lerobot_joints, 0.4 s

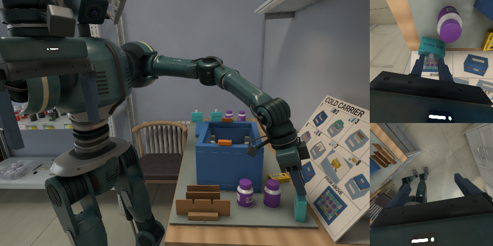R joints -26 113 47 116 -63 97 -138, 354 -325 350, 0 0 -100, 0 -100 0, 110. L joints 86 3 -112 43 -94 58 53, 674 74 95, 37 4 -93, -12 99 0, 34. Torso joints 485. Base. Camera 676 -506 445, -48 82 -31, 87 49 -5
{"right_j1.pos": -26.0, "right_j2.pos": 112.6, "right_j3.pos": 46.6, "right_j4.pos": 116.4, "right_j5.pos": -63.4, "right_j6.pos": 96.7, "right_j7.pos": -138.4, "right_grip.pos": 100, "left_j1.pos": 86.5, "left_j2.pos": 3.3, "left_j3.pos": -111.7, "left_j4.pos": 43.3, "left_j5.pos": -94.4, "left_j6.pos": 58.0, "left_j7.pos": 53.4, "left_grip.pos": 31, "t1.pos": 485.4, "forward.pos": 0.0, "left.pos": 0.0, "turn_left.pos": 0.0}

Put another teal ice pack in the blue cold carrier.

{"right_j1.pos": -26.0, "right_j2.pos": 112.7, "right_j3.pos": 46.6, "right_j4.pos": 116.4, "right_j5.pos": -63.4, "right_j6.pos": 96.7, "right_j7.pos": -138.4, "right_grip.pos": 100, "left_j1.pos": 85.7, "left_j2.pos": 3.3, "left_j3.pos": -112.1, "left_j4.pos": 43.2, "left_j5.pos": -95.1, "left_j6.pos": 56.9, "left_j7.pos": 53.7, "left_grip.pos": 0, "t1.pos": 485.4, "forward.pos": -0.2, "left.pos": 0.1, "turn_left.pos": 0.0}
